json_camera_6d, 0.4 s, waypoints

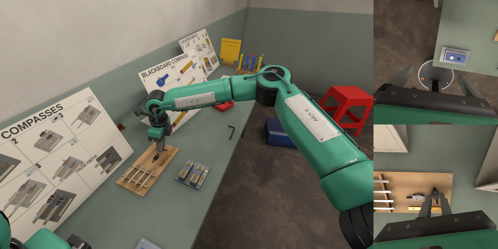R -103 90 785, 0 79 61, 27 -59 76, 21. L -167 244 241, 0 79 61, 46 -54 70, 110. Base. Camera 579, 0 -79 -61
{"right": {"position": [-0.103, 0.090, 0.785], "rotation": [-0.963, -0.165, 0.211, 0.268, -0.588, 0.763], "gripper": 0.021}, "left": {"position": [-0.167, 0.244, 0.241], "rotation": [-0.889, -0.279, 0.363, 0.458, -0.542, 0.705], "gripper": 0.110}, "base": [0.000, 0.000, 0.000]}

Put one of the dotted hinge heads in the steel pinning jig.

{"right": {"position": [-0.103, 0.094, 0.788], "rotation": [-0.963, -0.165, 0.211, 0.268, -0.588, 0.763], "gripper": 0.021}, "left": {"position": [-0.167, 0.244, 0.241], "rotation": [-0.889, -0.280, 0.362, 0.458, -0.543, 0.704], "gripper": 0.110}, "base": [0.000, 0.000, 0.000]}
